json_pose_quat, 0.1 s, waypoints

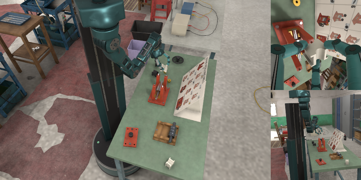R -41 420 240, 43 33 -84, 83 22 51, 43, tips 0 -29 152, 25 14 152, -27 16 152. Base. Camera 913 -167 1233, -62 23 -75, 38 93 -2
{"arm": {"position": [-0.041, 0.420, 0.240], "rotation": [0.080, 0.563, 0.776, 0.273], "gripper": 0.043, "thumb": [0.000, -0.029, 0.152], "index": [0.025, 0.014, 0.152], "middle": [-0.027, 0.016, 0.152]}, "base": [0.000, 0.000, 0.000]}

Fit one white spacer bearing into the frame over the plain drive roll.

{"arm": {"position": [-0.044, 0.413, 0.243], "rotation": [0.078, 0.564, 0.774, 0.278], "gripper": 0.028, "thumb": [0.000, -0.026, 0.151], "index": [0.021, 0.012, 0.150], "middle": [-0.019, 0.011, 0.150]}, "base": [0.011, 0.000, 0.002]}
